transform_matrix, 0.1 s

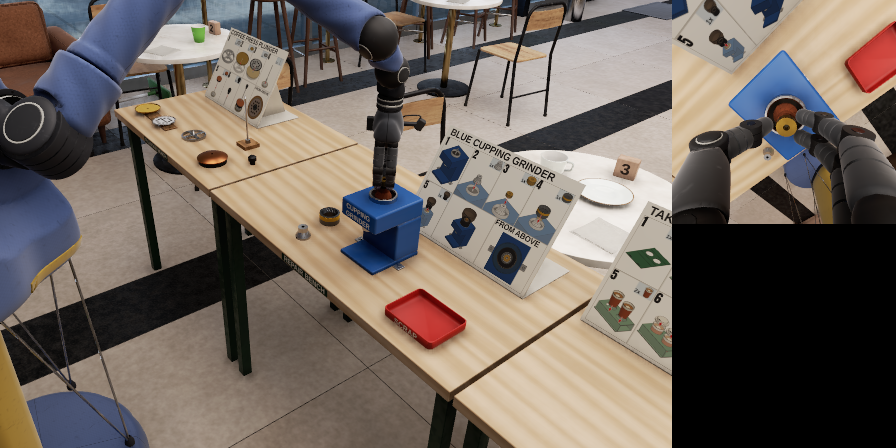R 526 -797 1006, 0 0 -100, -97 -23 0, 28, tips 0 -26 176, 15 25 178, -15 24 178. Base. Camera -725 -1130 1683, 79 29 -53, 36 -93 2
matrix: 0.234 -0.972 0.002 0.526 -0.972 -0.234 -0.003 -0.797 0.003 -0.001 -1.000 1.006; gripper: 0.028; thumb: 0.000 -0.026 0.176; index: 0.015 0.025 0.178; middle: -0.015 0.024 0.178
base: 0.000 0.000 0.000

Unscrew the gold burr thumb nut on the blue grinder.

matrix: -0.138 -0.990 0.000 0.526 -0.990 0.138 -0.002 -0.799 0.002 0.000 -1.000 1.006; middle: -0.015 0.025 0.178
